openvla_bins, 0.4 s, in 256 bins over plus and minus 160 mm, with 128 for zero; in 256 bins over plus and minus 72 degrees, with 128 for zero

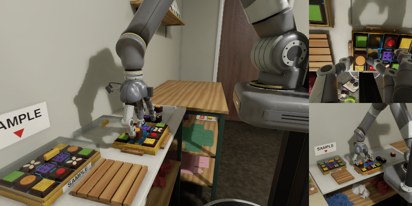R -66 88 619, 1 95 31, 31 -30 90, 33, tips 0 -30 176, 30 105 171, 0 27 178, -30 105 171. Camera 336, 0 -96 -28

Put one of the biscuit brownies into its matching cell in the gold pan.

128 140 131 128 128 128 31 128 128 128 128 128 128 128 128 128 128 128 128
